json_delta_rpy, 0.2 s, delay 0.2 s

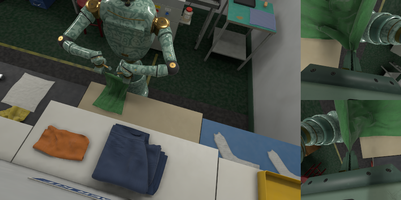R 370 -97 140, -15 0 -99, 99 0 -15, 2. L 374 111 116, -16 0 -99, -99 0 16, 3. Base. Camera 1037 349 1198, -46 -3 -89, -26 96 10

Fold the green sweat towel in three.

{"right": {"position": {"x": -7.1, "y": -0.1, "z": -1.7}, "rotation": {"roll": 0.0, "pitch": 0.5, "yaw": 0.0}, "grip": 0.01}, "left": {"position": {"x": -6.2, "y": 0.6, "z": -1.3}, "grip": 0.01}}
